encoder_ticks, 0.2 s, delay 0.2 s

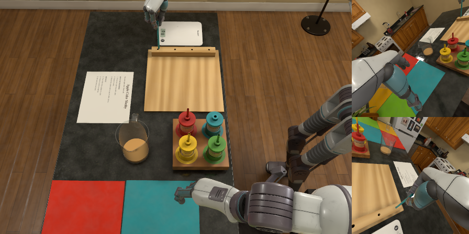R joints 99 36 -89 67 105 -58 -24, 865 -154 193, 1 0 -100, 62 78 1, 0, tips 21 45 153, 25 68 155, 8 54 84. L joints -5 100 19 89 111 -61 -18, 599 638 297, 0 -1 -100, -95 32 0, 119, tips 21 14 152, 30 -130 154, 6 -130 154. Torso joints 567. Base. Camera 660 901 1125, 6 -54 -84, -99 -12 1
3177,2453,1033,2814,3241,1392,1778,0,21,45,153,25,68,155,8,54,84,1994,3184,2259,3065,3309,1351,1843,119,21,14,152,30,-130,154,6,-130,154,567,0,0,2048

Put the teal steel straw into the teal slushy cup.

3229,2450,1000,2932,3207,1408,1919,0,22,51,152,26,62,153,8,54,84,1990,3187,2259,3064,3311,1353,1842,119,21,14,152,30,-130,154,6,-130,154,567,0,0,2048
